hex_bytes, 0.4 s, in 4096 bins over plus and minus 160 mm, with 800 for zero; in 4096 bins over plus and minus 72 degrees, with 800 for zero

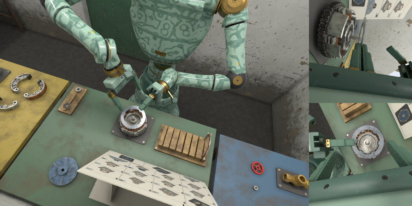R -35 616 416, 41 88 -25, -52 0 -85, 110. L 16 709 426, -64 17 -75, -10 -99 -14, 2. Base. Camera 807, 8 84 54, 99 -10 0

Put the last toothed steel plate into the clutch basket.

8008008008008008000008076ED832800800800FFF800800800
